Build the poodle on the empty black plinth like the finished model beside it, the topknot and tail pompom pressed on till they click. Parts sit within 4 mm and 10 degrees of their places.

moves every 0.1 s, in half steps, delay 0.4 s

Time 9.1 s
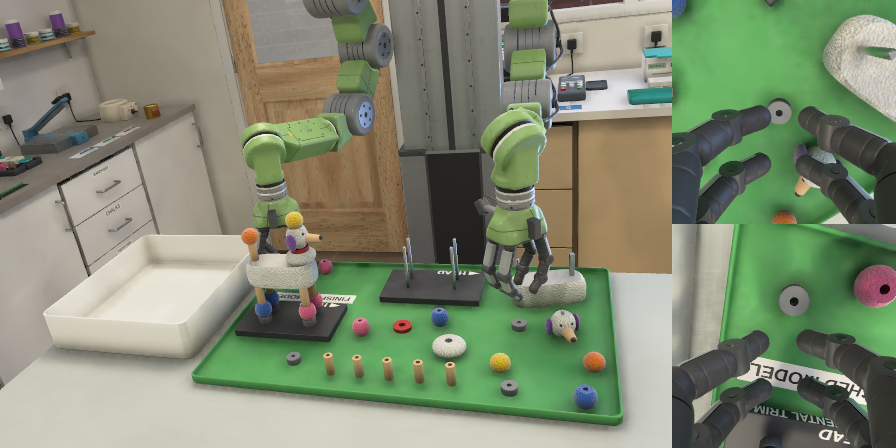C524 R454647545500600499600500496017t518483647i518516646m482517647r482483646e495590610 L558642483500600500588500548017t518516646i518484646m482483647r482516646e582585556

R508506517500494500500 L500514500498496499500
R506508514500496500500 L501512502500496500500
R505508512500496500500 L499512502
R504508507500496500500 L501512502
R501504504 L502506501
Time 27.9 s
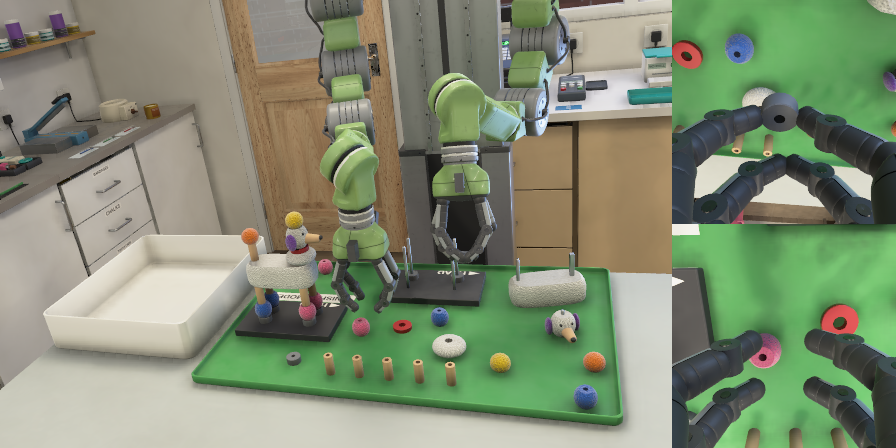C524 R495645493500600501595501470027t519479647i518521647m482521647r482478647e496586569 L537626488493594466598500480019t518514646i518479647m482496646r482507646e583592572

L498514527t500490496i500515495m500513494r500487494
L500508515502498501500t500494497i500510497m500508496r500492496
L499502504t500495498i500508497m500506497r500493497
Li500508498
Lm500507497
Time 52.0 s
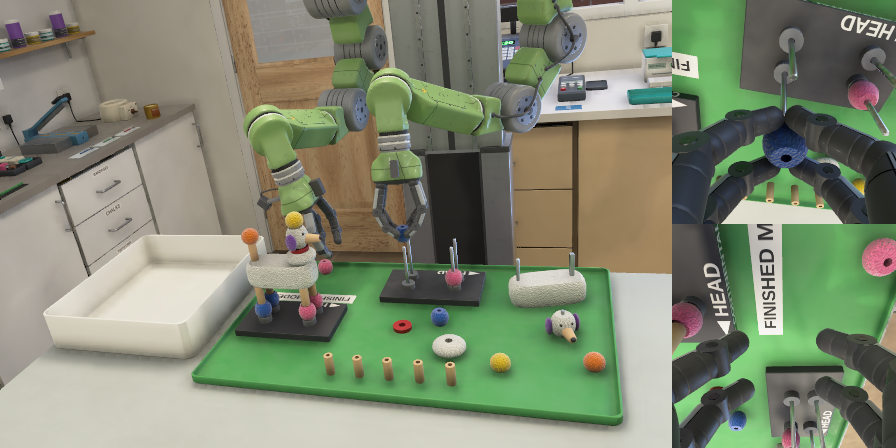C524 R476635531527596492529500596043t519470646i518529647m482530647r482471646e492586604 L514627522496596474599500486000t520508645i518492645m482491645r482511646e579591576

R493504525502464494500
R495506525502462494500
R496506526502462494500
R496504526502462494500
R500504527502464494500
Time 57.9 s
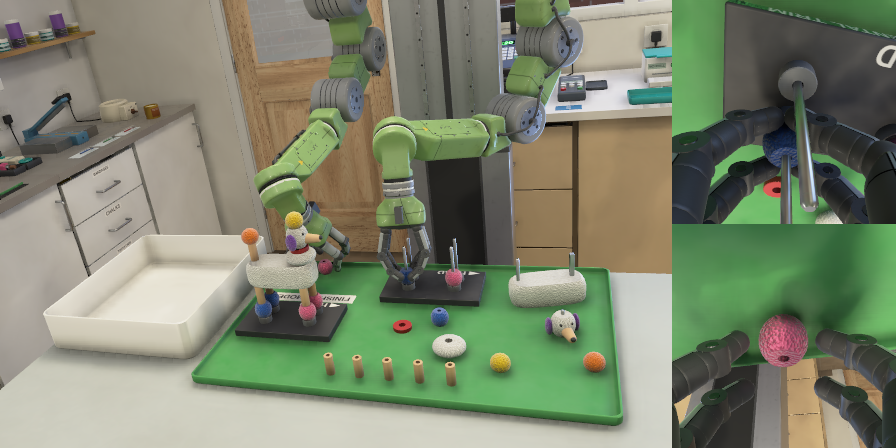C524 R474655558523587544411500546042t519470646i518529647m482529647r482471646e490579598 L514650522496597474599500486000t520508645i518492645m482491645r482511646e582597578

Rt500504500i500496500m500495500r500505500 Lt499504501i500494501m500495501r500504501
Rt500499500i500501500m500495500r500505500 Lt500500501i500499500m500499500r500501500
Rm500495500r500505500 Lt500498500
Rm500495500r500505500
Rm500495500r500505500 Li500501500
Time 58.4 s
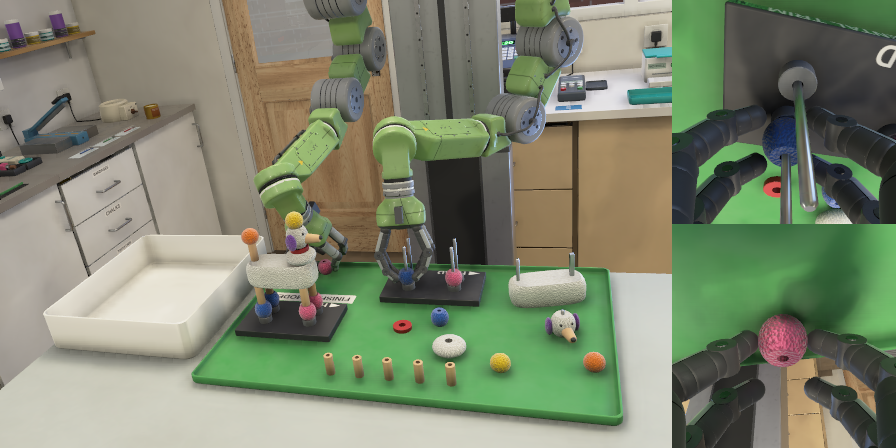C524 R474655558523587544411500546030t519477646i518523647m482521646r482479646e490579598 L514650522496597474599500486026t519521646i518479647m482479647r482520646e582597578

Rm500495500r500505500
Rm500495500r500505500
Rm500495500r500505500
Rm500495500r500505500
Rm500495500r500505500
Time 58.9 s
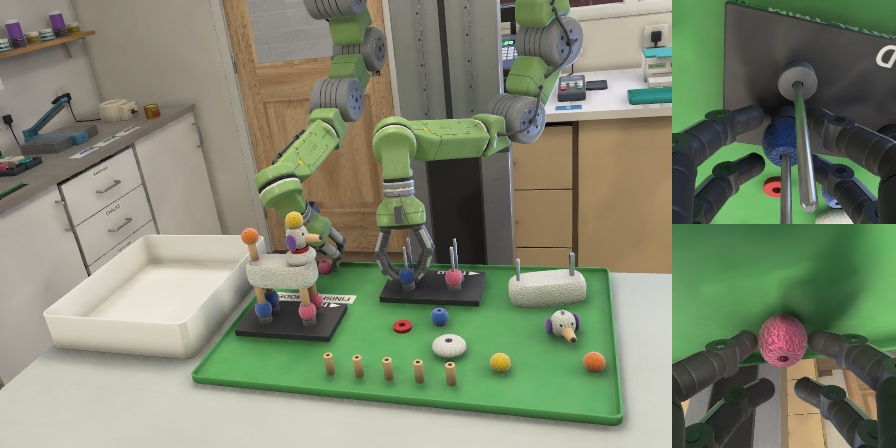C524 R474655558523587544411500546032t519476646i518524646m482514646r482486646e490579598 L514650522496597474599500486025t518520647i518479647m482479647r482521646e582597578

Rm500495500r500505500
Rt500505499i500493498m500494497r500506497
Rt500502500i500498500m500497499r500503499
Rr500503500
Rt500504499i500494499m500492497r500508497
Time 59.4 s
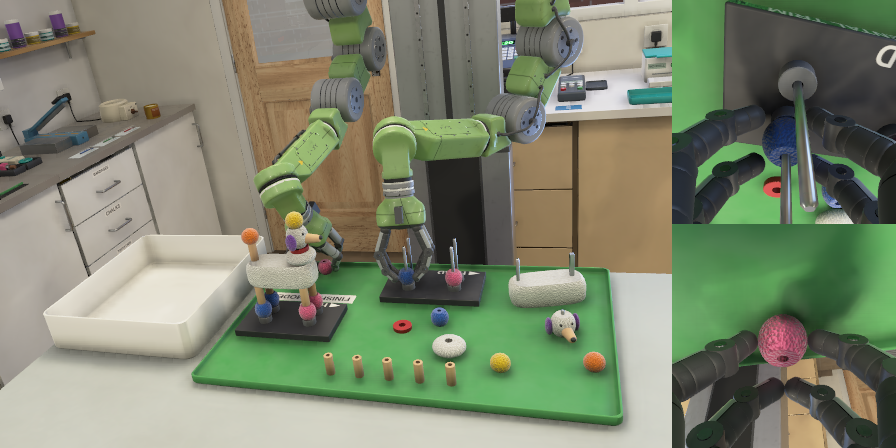C524 R474655558523587544411500546032t519476646i518524646m482507647r482493647e490579598 L514650522496597474599500486024t518520647i518480647m482479647r482521646e582597578

Rt500509497i500485495m500484492r500516492
Rt500513495i500480492m500479488r500521488 L501496502
Ri500482493m500480489r500520489 L501478502
R502496501t500513495m500479489r500520489 L502454501
R504484499i500482494 L502428501
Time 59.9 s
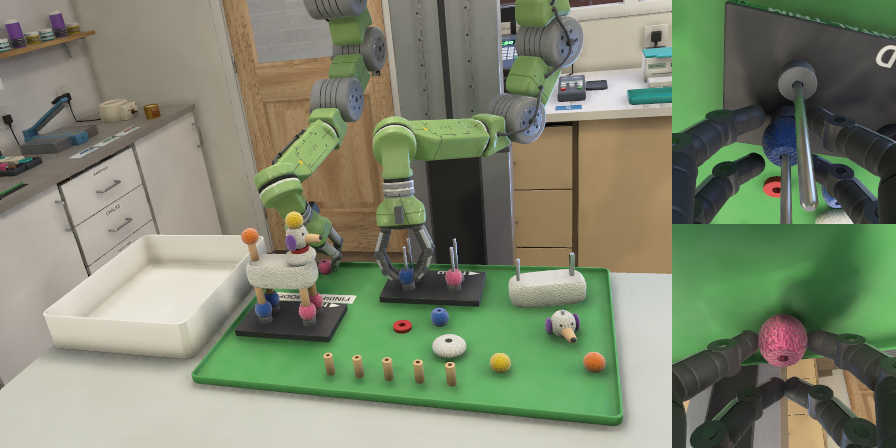C524 R474655558523587544411500546028t519477646i518522646m482506647r482494647e490579598 L514650522496597474599500486024t518520647i518480647m482479647r482521646e582597578

R511470493 L503412503
R528460477 L511402505498500499500
R547456462 L521400506
R559450449 L541406510498500499500
R567448443501502498500 L560414516498500499500
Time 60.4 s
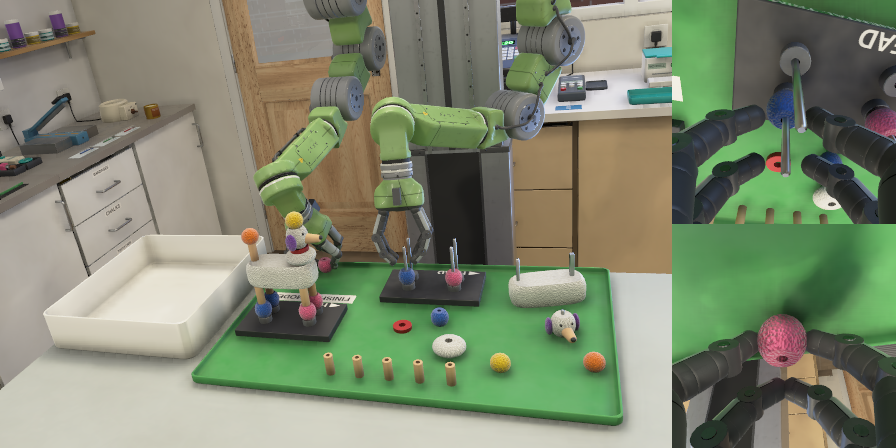C524 R474652558523587544411500546026t519478646i518520646m482505646r482495646e490578598 L514638522496596474599500486024t518520647i518480647m482479647r482521646e581595577

R573448442 L575426522498500499500
R577448445 L587438524496500499500
R578450448 L593450525496500499500
R580452449 L596458528496500499500
R581454451 L594468528496500499500
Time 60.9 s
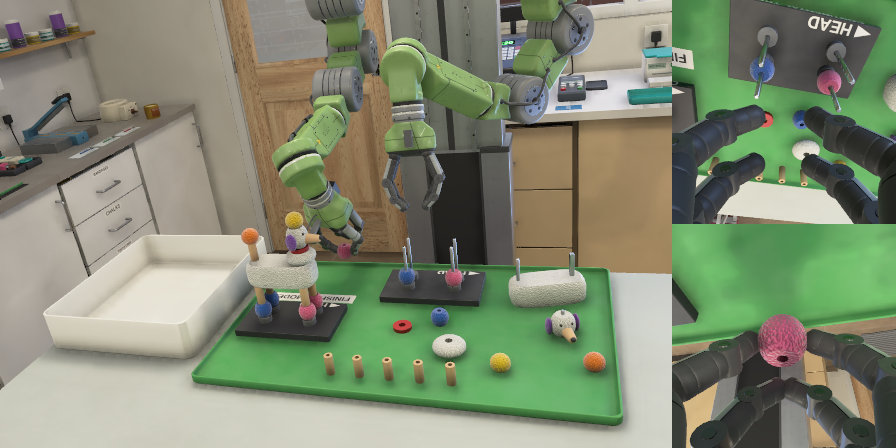C524 R486641547523587544411500546026t519479646i518520646m482505646r482495646e492573593 L522615524496596472599500486024t518520647i518480647m482479647r482521646e584587579

R583456454 L588478526
R585460458 L577488523498500499500
R587464465 L563496519498500499500
R588474476 L546506514498500499500
R584484485 L528514510
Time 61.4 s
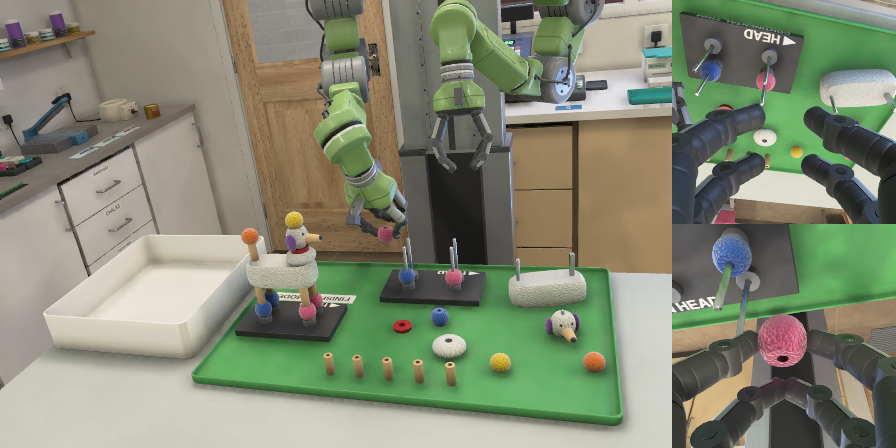C524 R510627531523587544412500547026t519479646i518520646m482505646r482495646e496566581 L548601532494595468599501485024t518520647i518480647m482479647r482521646e601582591

R570502498e524510490 L512510508499500498500e506512508
R550518507501502498500e517518499 Le500512500
R529526509e510518503 L499500502
R511524505e503512505
R503516505
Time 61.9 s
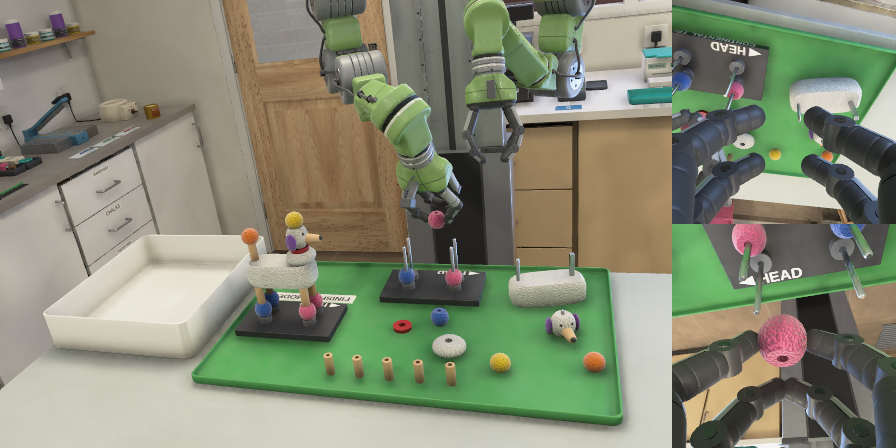C524 R532620524523587544412499547026t519479646i518520646m482505646r482495646e504563572 L561602535494594467599501485024t518520647i518480647m482479647r482521646e610583603

hold
hold
hold
hold
R497498503
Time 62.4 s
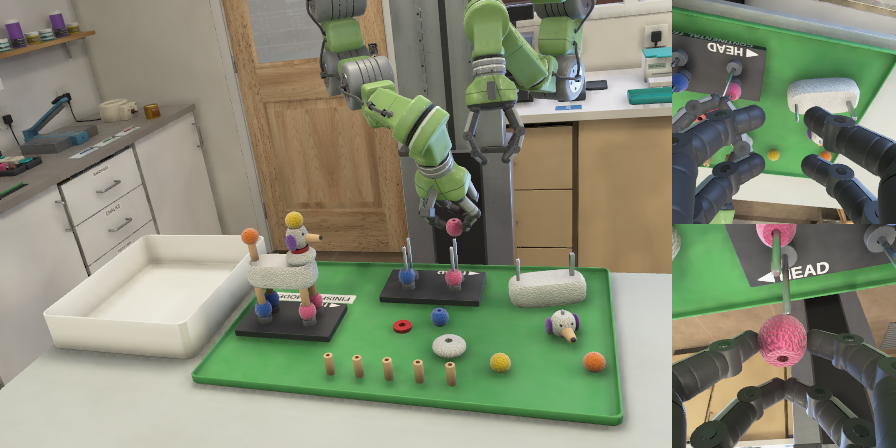C524 R540625525524586545412500547026t519479646i518520646m482505646r482495646e507567572 L562602535495594466599500485024t518520647i518480647m482479647r482521646e610585603

L499500504
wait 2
R497504503
R496510507
R498510506
R499508504
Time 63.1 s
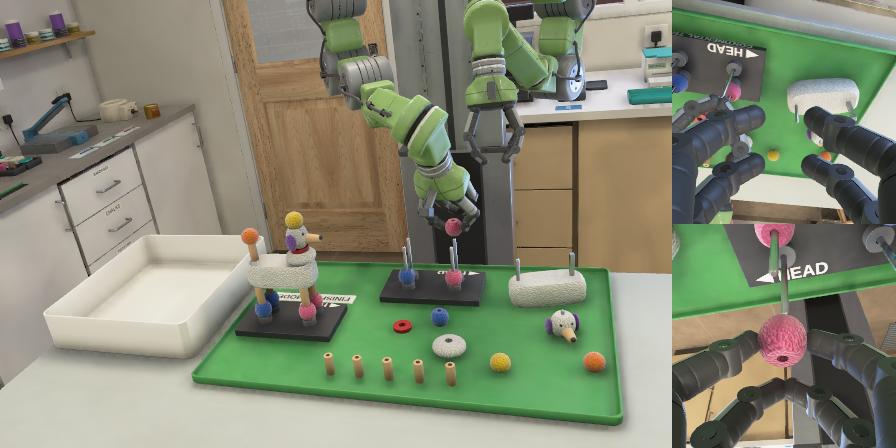C524 R540625525524586545412500547026t519479646i518520646m482505646r482495646e507567572 L562602535495594466599500485024t518520647i518480647m482479647r482521646e610585603

R499508504
R499510504
R499512502
R499516502
R499528502
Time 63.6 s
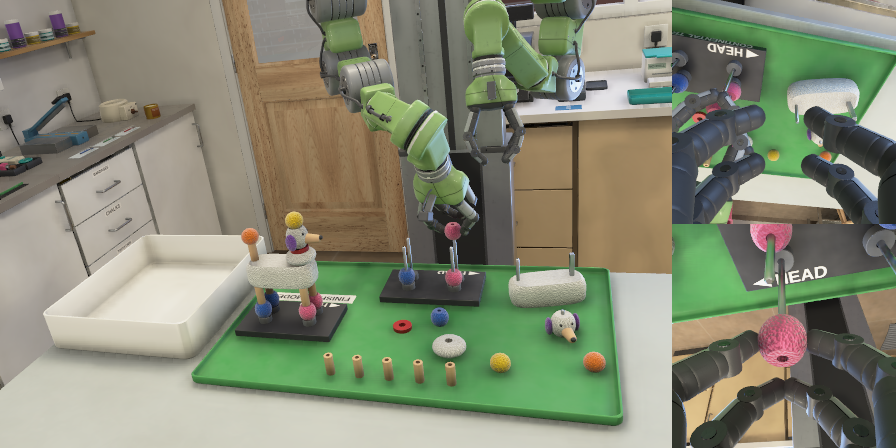C524 R539628526524586545412500547026t519479646i518520646m482505646r482495646e507568572 L562602535495594466599500485024t518520647i518480647m482479647r482521646e610585603

R499540502
R498554501
R498562501
R498552501
R500532500
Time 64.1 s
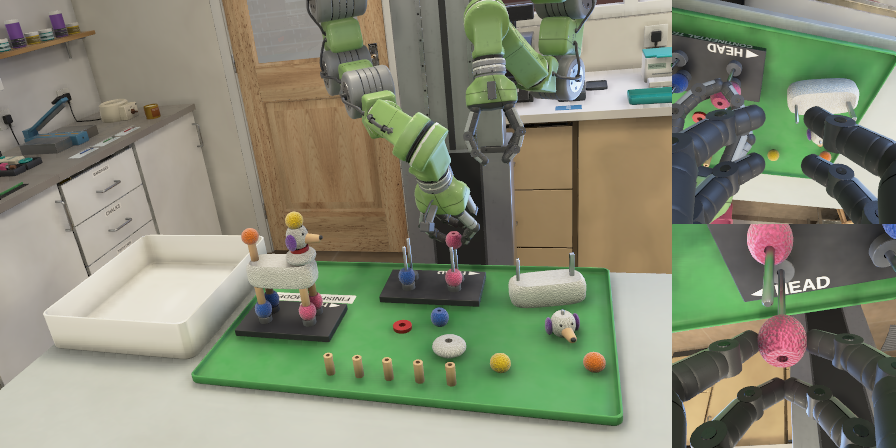C524 R540634526524586545412500547026t519478646i518520646m482505646r482495646e507571572 L562602535495594466599500485024t518520647i518480647m482479647r482521646e610585603

R499520502
R498510501
R498504501
hold
hold
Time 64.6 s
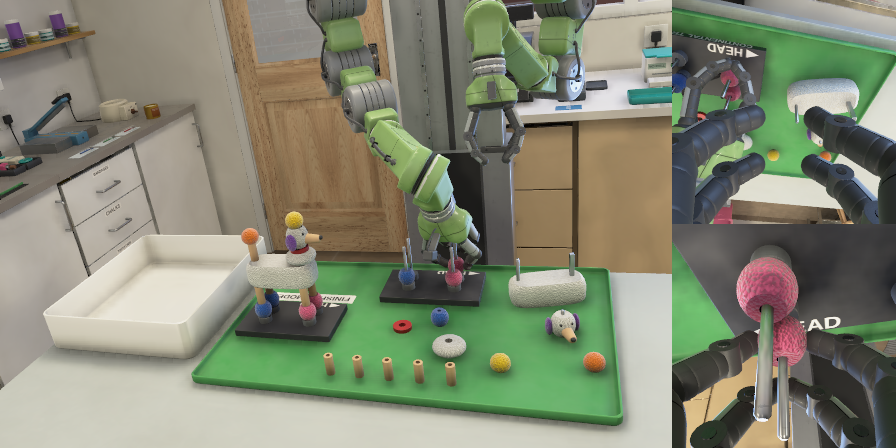C524 R540647526524586545412500547026t519478646i518520646m482505646r482495646e507578571 L562602535495594466599500485024t518520647i518480647m482479647r482521646e610585603

hold
Rt500506498i500490497m500489495r500511495
Rt500501500i500499500m500499500r500501500
Rt500499500i500501500m500501500r500499500
Rt500499500i500502500m500501500r500499500
Rt500498499i500502499m500502499r500498499
Rt500498500i500503500m500502500r500498500
Rt500491500i500508500m500512500r500488500
Rt500493501i500507501m500518500r500483500
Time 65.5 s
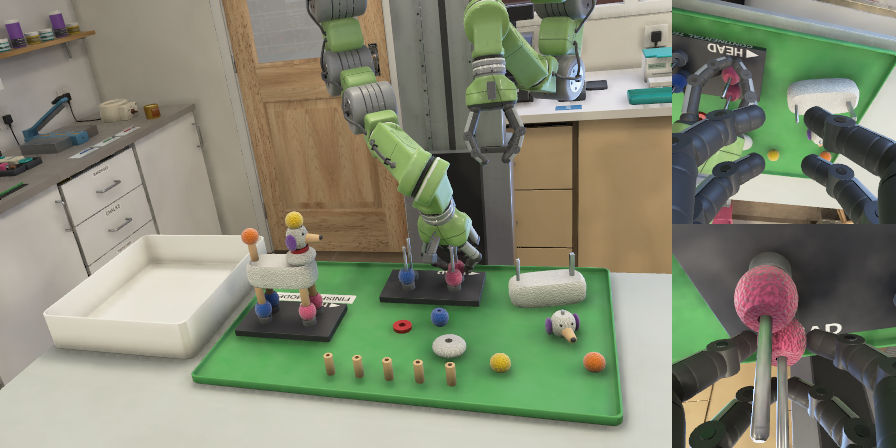C524 R539648526524586545412500547029t519476646i518522646m482507647r482493647e507579571 L562602535495594466599500485024t518520647i518480647m482479647r482521646e610585603

Rt500496501i500504501m500517500r500483500
Rt500501500i500499500
R499488502t500503500i500498500
R499468502t500504500
R499446502
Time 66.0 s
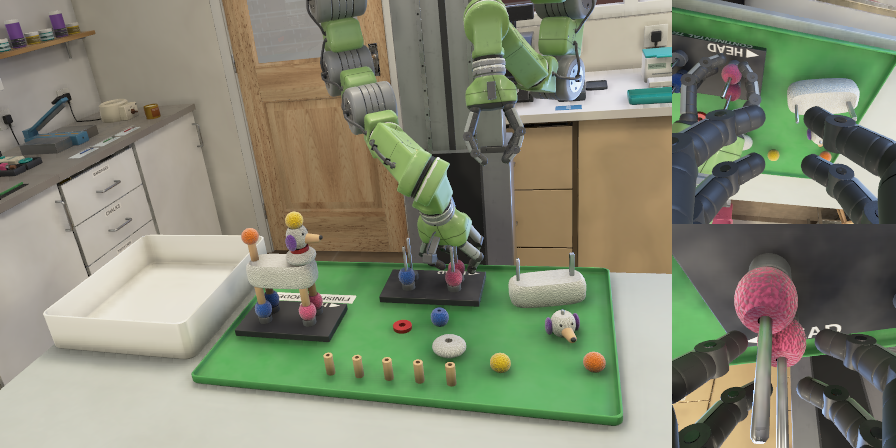C524 R539648525524586545412500547043t519469646i518528646m482516647r482484647e507579571 L562602535495594466599500485024t518520647i518480647m482479647r482521646e610585603

R501426504t500501500
R495424494493500502500t500504500i500495500m500495500r500505500 L499498504
R488438476485500508500t500505500
R479462452477500514500t500505500i500495500m500495500r500505500
R468488430472498517500t500503499i500496499m500496499r500505499
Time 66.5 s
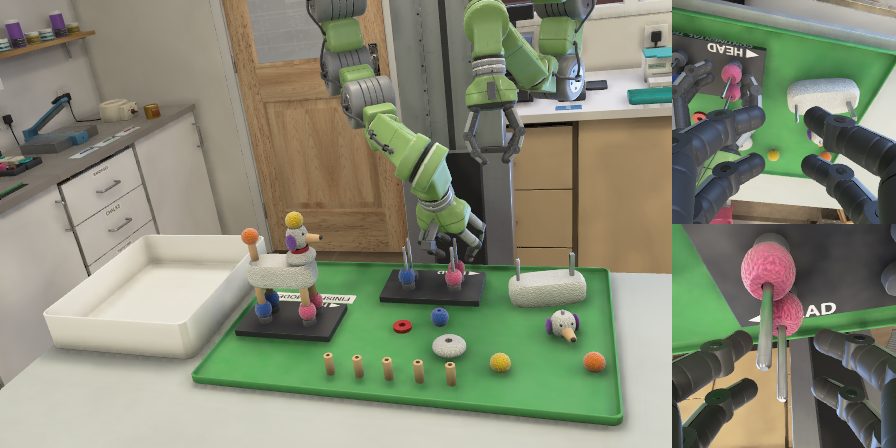C524 R539641525524586544412500547039t519472647i518528647m482527647r482473647e507577572 L562602535495594466599500485024t518520647i518480647m482479647r482521646e610585603

R463510420472498517500t500507498i500489497m500489497r500511497
R464522418471498514500t500501500i500499500m500499500r500501500
R466534423471500514500m500502501r500497501
R469542435473500513500
R477548451478500512500
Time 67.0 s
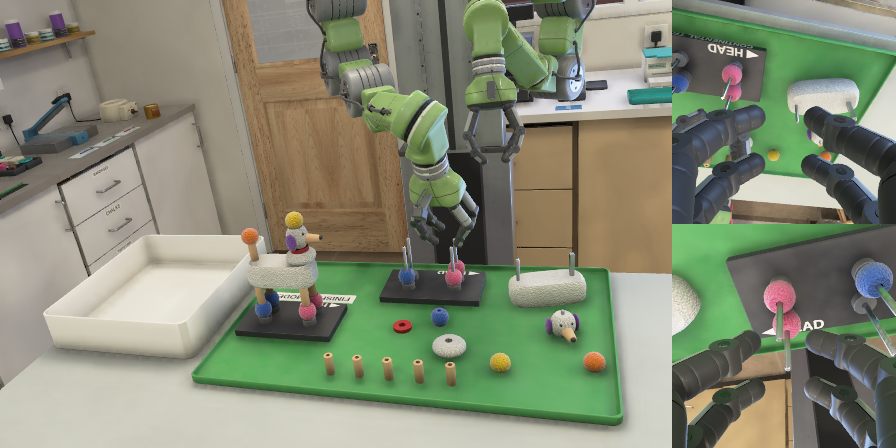C524 R535628515516594529412500547028t519478646i518522646m482522647r482478647e507570571 L562602535495594466599500485024t518520647i518480647m482479647r482521646e610585602

R484550468481500509500r500499500
R491546483486500506500
R496538493491500503500
R498526499493500502500
hold
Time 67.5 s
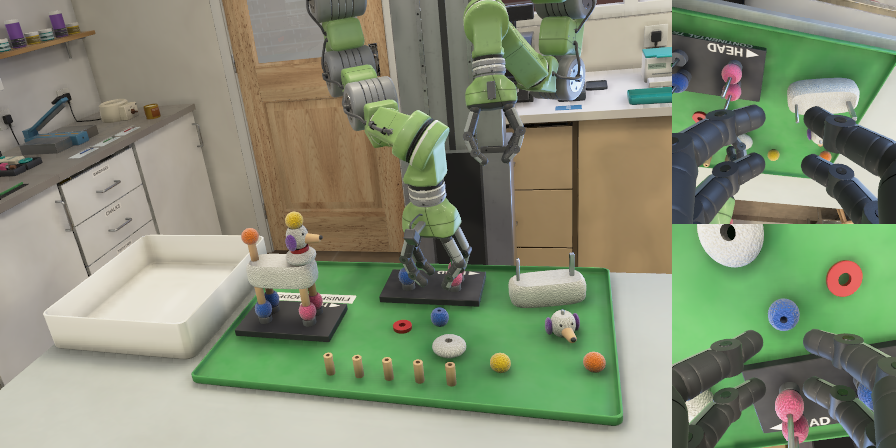C524 R526640494503600506411500546026t519479646i518521646m482521647r482479647e508576566 L562602535495594466599500485024t518520647i518480647m482479647r482521646e610585603

hold
hold
R500514506
R502530507502498501500
R500536506
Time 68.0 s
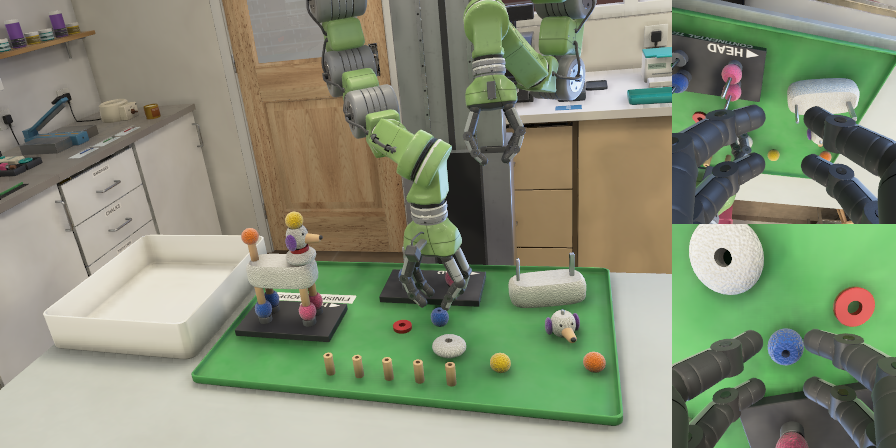C524 R525647492500600499411500546026t519479646i518521646m482521647r482479647e508580567 L562602535495594466599500485024t518520647i518480647m482479647r482521646e610585603

R499532504
R499526504
R499520504
hold
R499502502
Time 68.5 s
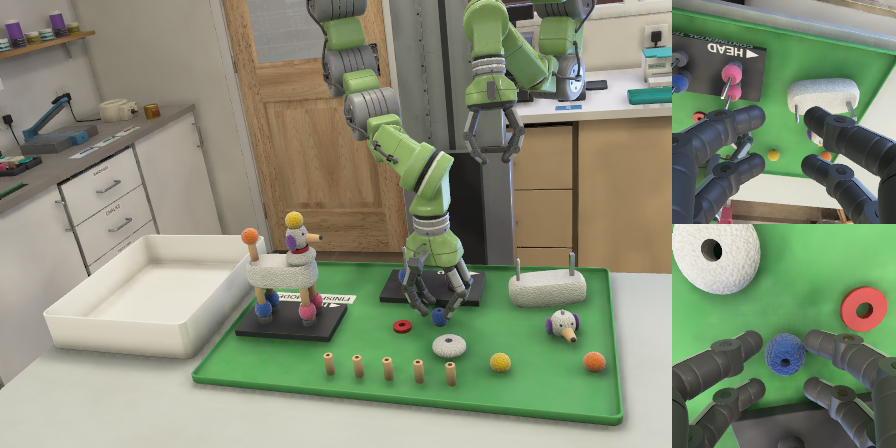C524 R525652492500600500411500546026t519479646i518521646m482521647r482479647e508582567 L562602535495594466599500485024t518520647i518480647m482479647r482521646e610585602

hold
Rt500502500i500498500m500497500r500503500
Rt500504500i500496500m500495500r500505500
Rt500504500i500496500m500495500r500505500
Rt500504500i500496500m500495500r500505500
Rt500504500i500496500m500495500r500505500
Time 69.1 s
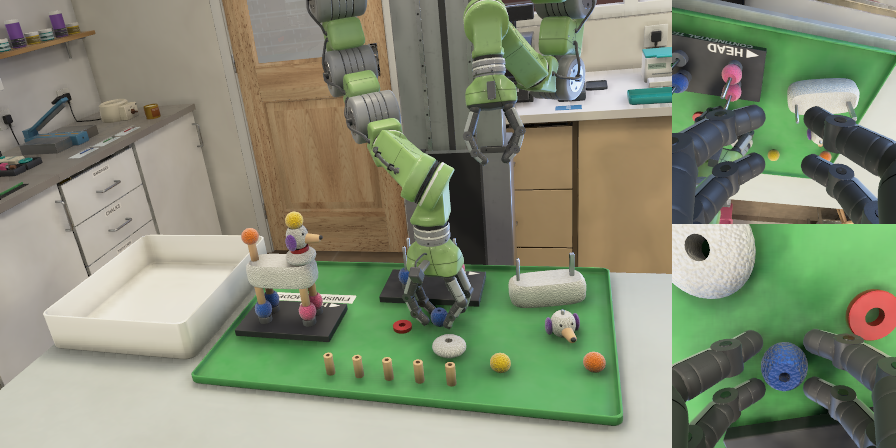C524 R525657493500600500411500546026t519479646i518521646m482521647r482479647e508583567 L562602535495594466599500485024t518520647i518480647m482479647r482521646e610585603

Rt500504500i500496500m500495500r500505500
Rt500504500i500496500m500495500r500505500
Rt500499500i500495500m500499500r500505500
Rt500502499i500497499m500496498r500504498
Rt500507497i500490496m500488495r500511495
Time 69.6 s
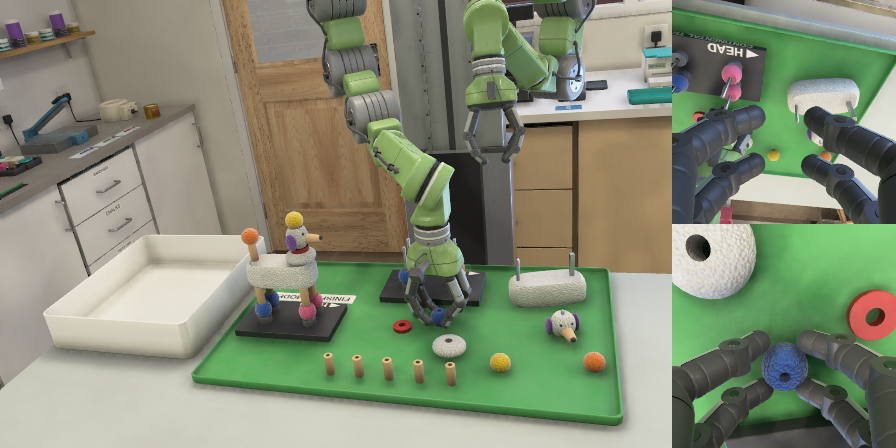C524 R525657493500600500411500546016t519484646i518516646m482516647r482484647e508583567 L562602535495594466599500485024t518520647i518480647m482479647r482521646e610585603

Rt500513494i500484492m500482491r500517491
Rt500513495i500481491m500481491r500519491
R499496502t499512495
R499480502
R499462504
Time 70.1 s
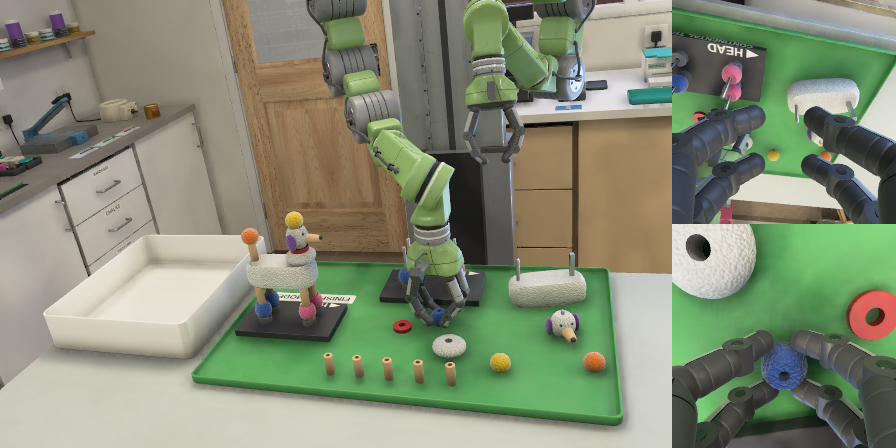C524 R525657493500600500411500546011t519486646i518513647m482512647r482488647e508583567 L562602535495594466599500485024t518520647i518480647m482479647r482521646e610585603

R497442512500498500500e496484513
R495426524500496500500
R490418541500494500500
R486420561500492500500
R483428578502492501500
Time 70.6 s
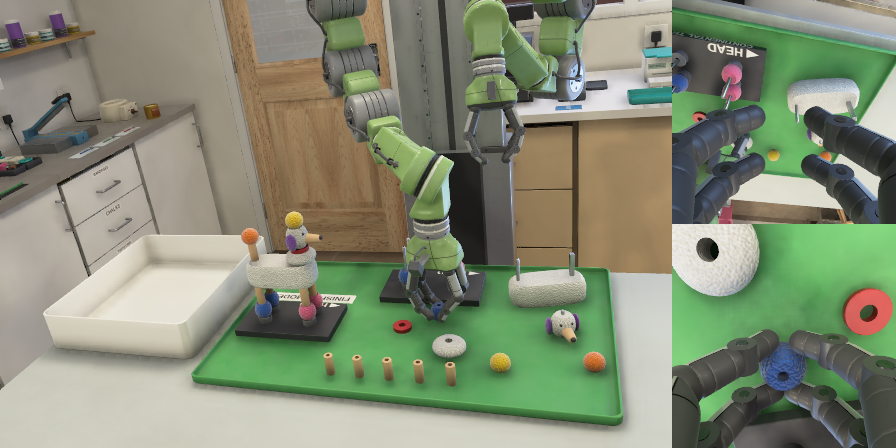C524 R525653493500600500411500546006t519490645i518511646m482507644r482492645e508582568 L562602535495594466599500485024t518520647i518480647m482479647r482521646e610585603

R482440590502492501500
R480456590502492501500
R481470586502490501500
R484484575504492501500
R488496561504492501500
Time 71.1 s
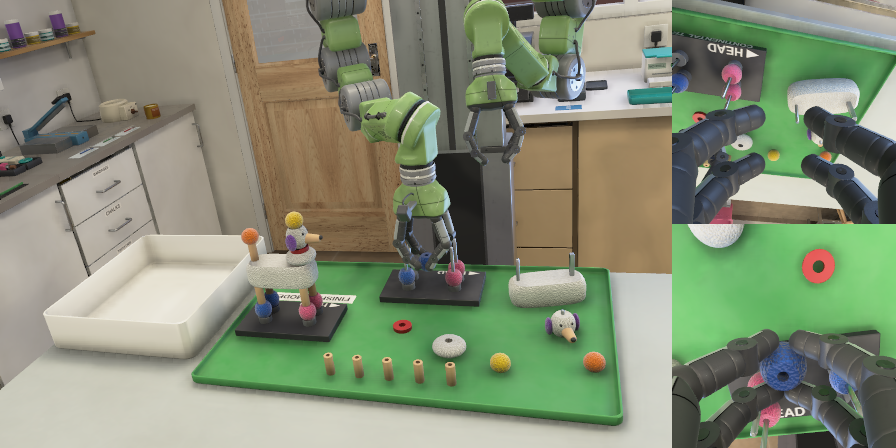C524 R523634503500600499409501541006t519490645i518511646m482507644r482492645e505579580 L562602535495594466599500485024t518520647i518480647m482479647r482521646e611584603

R491508543
R495516525502496501500
R497512512
hold
hold
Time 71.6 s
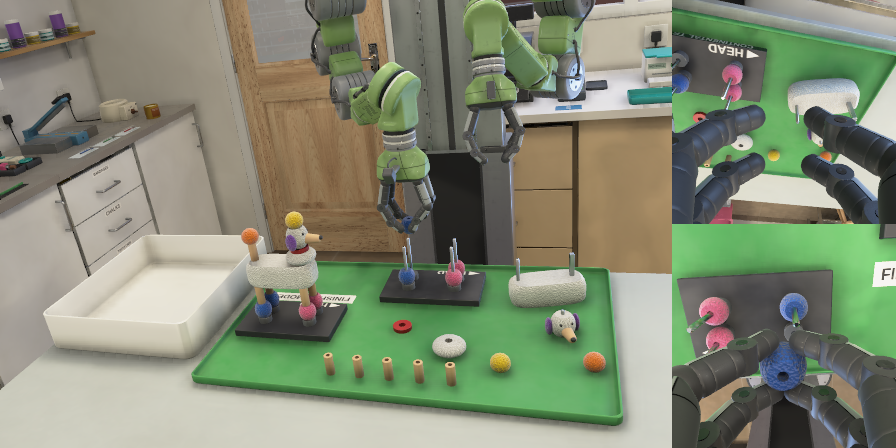C524 R518625526500600499406500533006t519490645i518511646m482507644r482492645e500578600 L561602536495594466599500485024t518520647i518480647m482479647r482521646e610584603

hold
hold
hold
R499506504
R498514508
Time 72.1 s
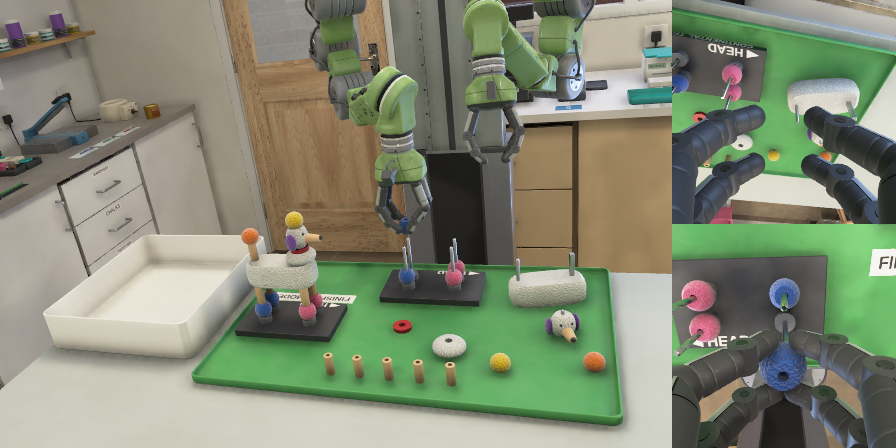C524 R517627529500600500405500531006t519490645i518511646m482507644r482492645e500579603 L562602535495594466599500485024t518520647i518480647m482479647r482521646e611584603

R498514506
R499510502
R499508502
R499510502
R499512502
R500516500
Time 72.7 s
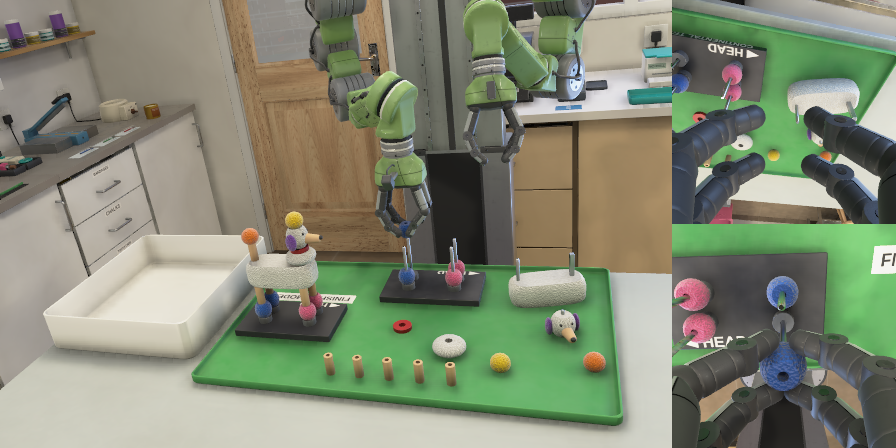C524 R517629530500600500405500532006t519490645i518511646m482507644r482492645e499580604 L561602535495594466599500485024t518520647i518480647m482479647r482521646e611584603

R499528502
R501540502
R499554502
R499564502
R499552502
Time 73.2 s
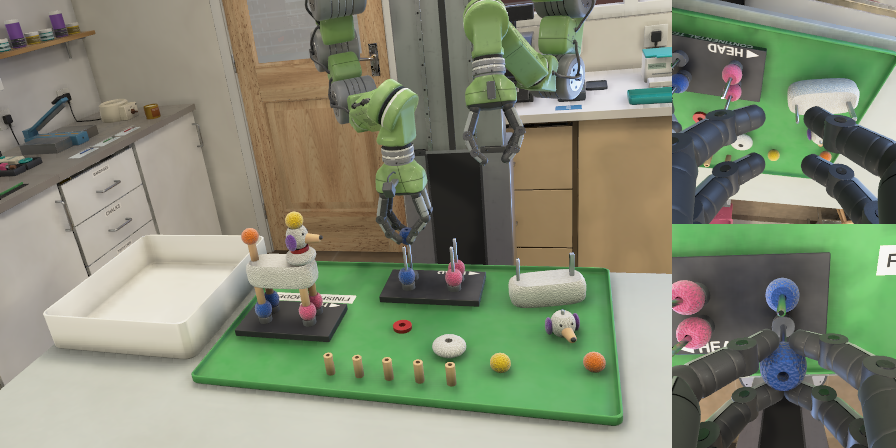C524 R517633530500600500405500532006t519490645i518511646m482507644r482492645e499581604 L562602535495594466599500485024t518520647i518480647m482479647r482521646e611584603

R500532500
R499518502
R499510502
R498506501
hold
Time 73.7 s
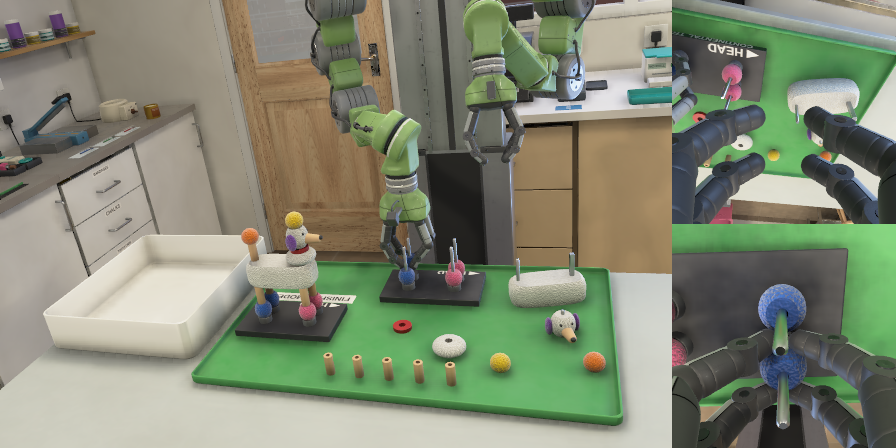C524 R517648530500600500405500531006t519490645i518511646m482507644r482492645e499587605 L561602535495594466599500485024t518520647i518480647m482479647r482521646e611584603

hold
Rt500506498i500491497m500492497r500508497
R500502500t501500500i500499500m500499500r500501500
Rt500499500i500501500m500501500r500499500
Rt499498500i500501500m500501500r500499500
Rt499498499i500502499m500502499r500498499
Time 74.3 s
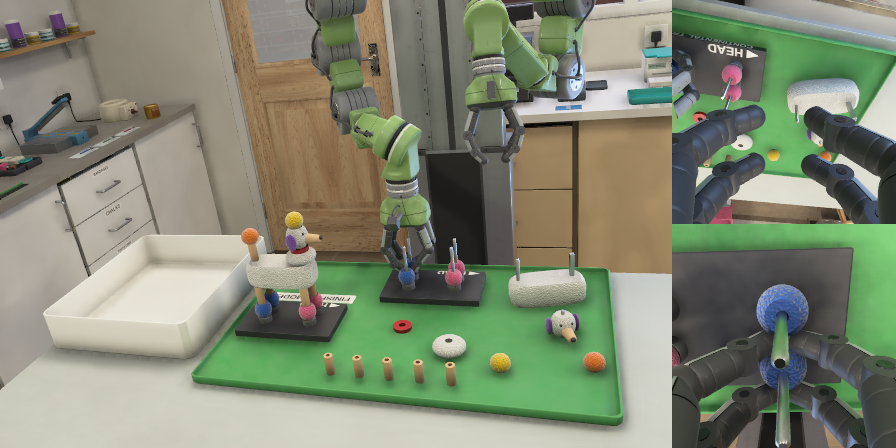C524 R517650530500600499405500531006t519490645i518511646m482507644r482492645e499588605 L562602536495594466599500485024t518520647i518480647m482479647r482521646e611584603

Rt499497500i500502500m500503500r500497500
Rt499493500i500507500m500510500r500491500
Rt499492501i500508500m500512501r500488501
Rt499492501i500506500m500509501r500489501
Rt500498501i500502500m500504501r500495501
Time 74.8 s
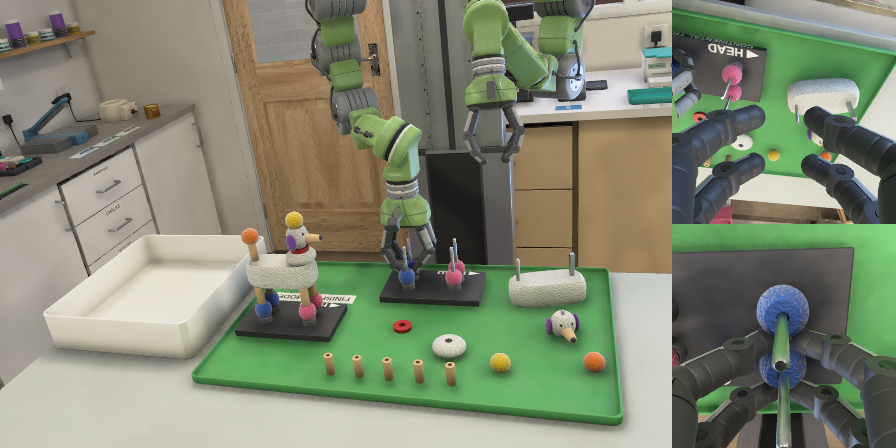C524 R517650530500600500405500531011t520487646i518514646m482509645r482490645e499588605 L562602535495594466599500485024t518520647i518480647m482479647r482521646e611584603

R499486502t500501501i500499501r500500501 L496496493500498500500
R499464502t500502500m500500501 L488490478502494501500
R498440501 L478490456504490499500
R498418501 L470496433504490499500
R491418483502504501500 L464504418504490501500
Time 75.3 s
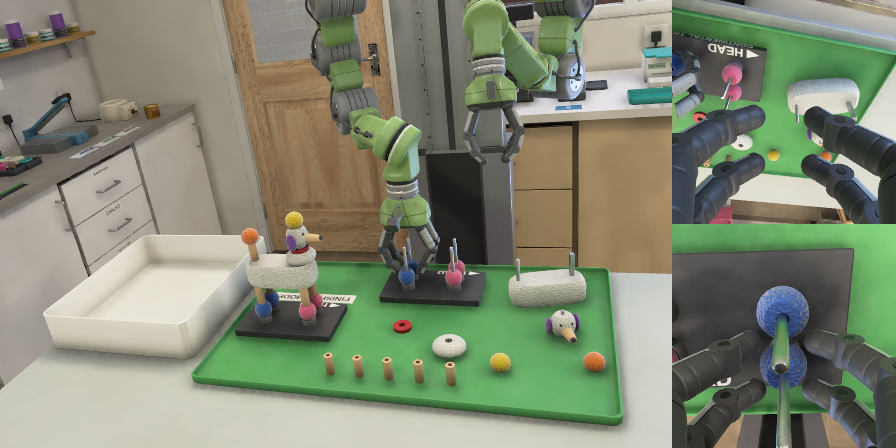C524 R517650530500600500405500531027t518478646i518521646m482520646r482479646e499588605 L562602535495594466599500485024t518520647i518480647m482479647r482521646e610584603

R479440450502510501500 L460510411504490501500
R466466425501516498500e506488460 L459514406504490499500e441492426
R455488412501516498500e499492418 L459516405502490501500e447490426
R446500407502514501500e496490409 L459520406502490501500e449494426
R442502408499514502500 L461522407502492501500
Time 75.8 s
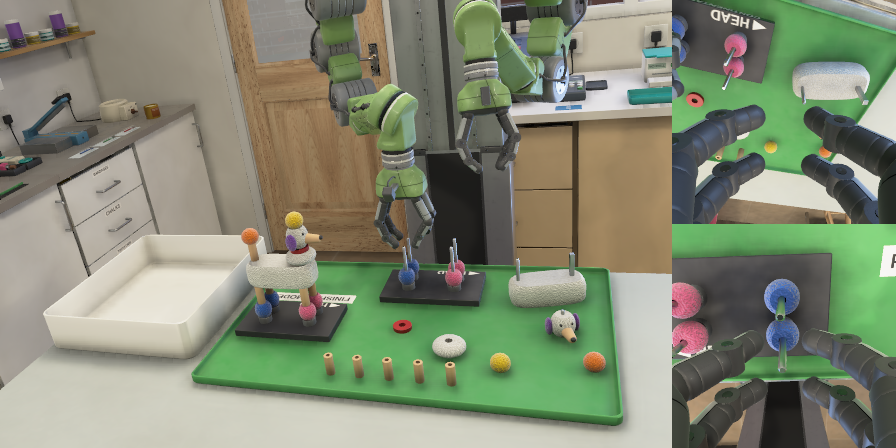C524 R516633529500600499405500533024t518480646i518520647m482520647r482480647e499582603 L555601521498595470600500492024t518520647i518480647m482479647r482521646e597583591

R439502411499514502500 L460522409502492501500
R438504413498512501500 L459526413501492502500
R438508413498510499500 L459530413499490502500
R440512413498510499500 L462534411500490500500
R440520415498512501500 L461538413502492501500
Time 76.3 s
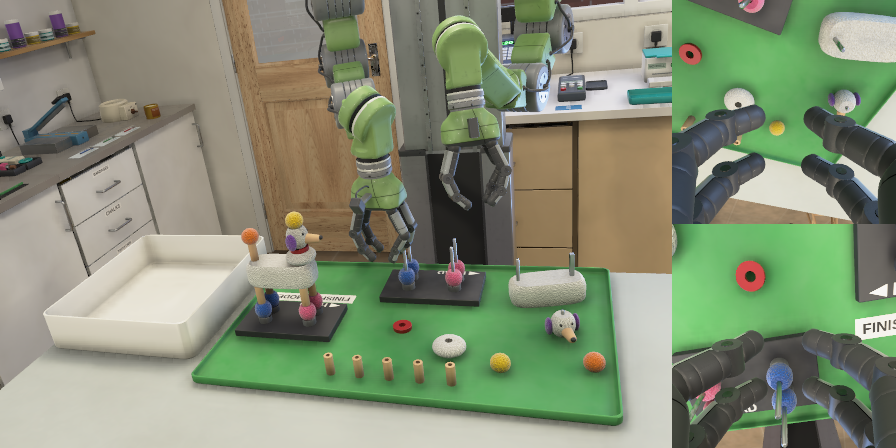C524 R504630505500600501411500546024t518480646i518520647m482520647r482480647e499578581 L545607495501597475600500502024t518520647i518480647m482479647r482521646e582580570

R444530423498510501500 L462542416501492502500
R454538438496508501500 L464548418501492502500
R466546454496508501500 L466554423501492502500
R478548475498506501500 L470560433499492502500
R493542489498504501500 L475566445499492502500
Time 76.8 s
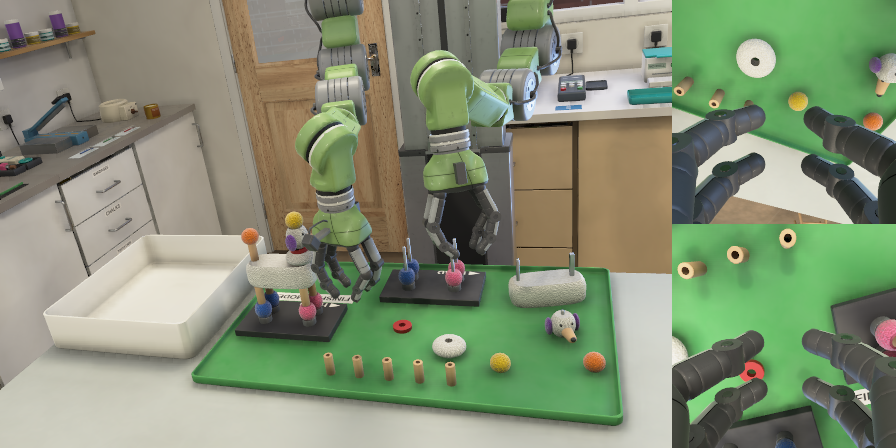C524 R487633481501600502417500555024t518480646i518520647m482520647r482480647e493571557 L535616471503598478599499511024t518520647i518480647m482479647r482521646e570577548

R500530500 L481566459499494502500
R501512502 L487560473499496502500
L494552486499496502500
L497544495
L500530500
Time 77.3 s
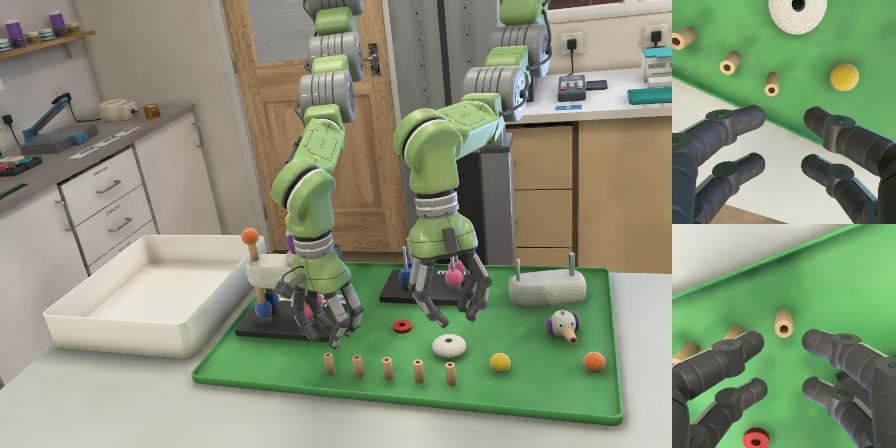C524 R478645469500600501420499560024t518480646i518520647m482520647r482480647e488565544 L526632450504598482598499519024t518520647i518480647m482479647r482521646e562570530

hold
hold
L501498504500498500500
hold
R501498504
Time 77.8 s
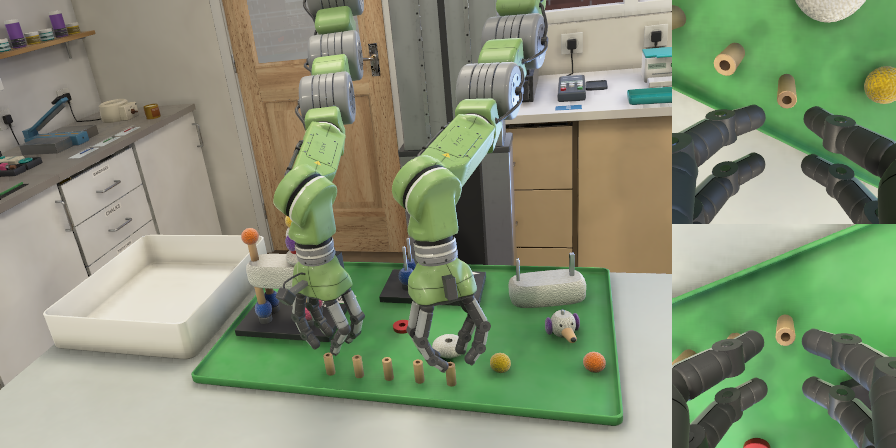C524 R478647469500600500420500560024t518480646i518520647m482520647r482480647e488566543 L524645446504599483598500522024t518520647i518480647m482479647r482521646e558568523

hold
hold
R503498505 L503496503
hold
hold
L503498505
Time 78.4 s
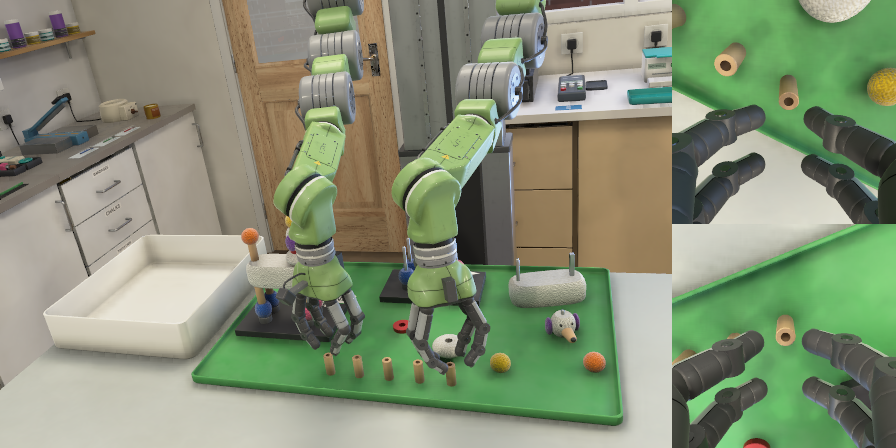C524 R478647469500600500420500560024t518480646i518520647m482520647r482480647e488566543 L524646446504598483597500522024t518520647i518480647m482479647r482521646e558567523

hold
L503500505
L505514506500502500500
L506530508
R501496504 L504530507
L503524505
hold
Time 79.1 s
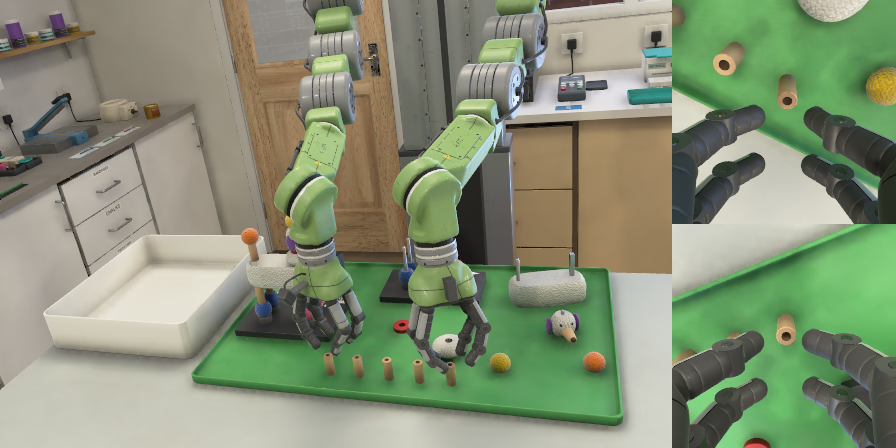C524 R479647469500600500420500560024t518480646i518520647m482520647r482480647e488566544 L524645446504598483597500522024t518520647i518480647m482479647r482521646e558568524

L501502504
hold
Lt500497500i500503500m500503500r500498500
L503496505t500495500i500505500m500505500r500496500
Lt500495500i500505500r500496500
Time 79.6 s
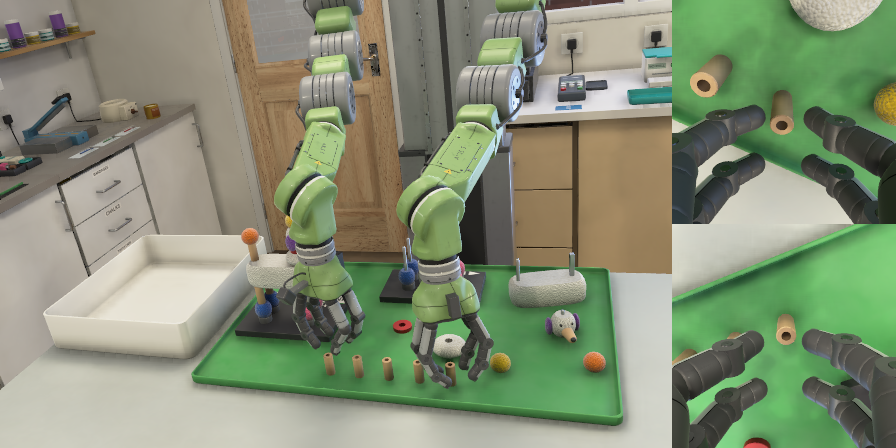C524 R479647469500600500420500560024t518480646i518520647m482520647r482480647e488566544 L525652446504599483598500521024t518520647i518480647m482479647r482521646e558568523

Lt500495500i500505500m500505500r500496500
Lt500495500i500505500m500505500r500495500
Lt500495500i500506500m500505500
Lt500500499i500501499m500505500r500495500
Lt500501499m500505500r500495500
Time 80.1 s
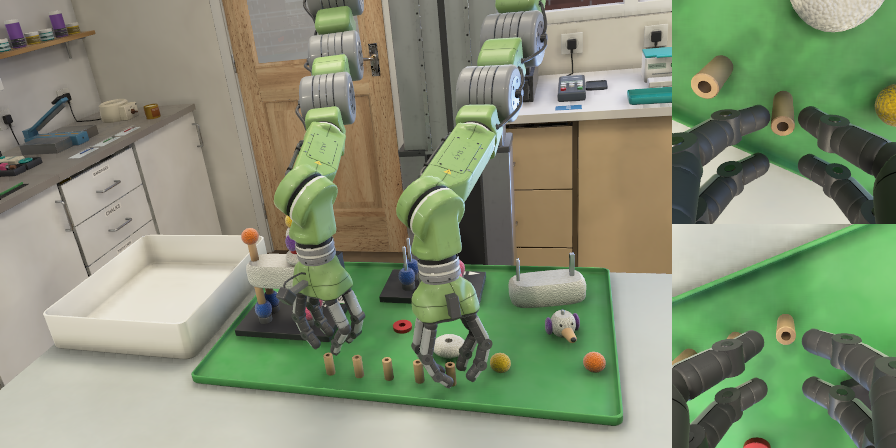C524 R479647469500600500420500560024t518480646i518520647m482520647r482480647e488566544 L525653447504599483598500522016t518516647i518484647m482483647r482518646e558569523

Lm500505500r500495500
Lm500505500r500495500
Lm500505500r500495500
Lm500502500r500499500
Lt500495498i500508497m500507496r500494496
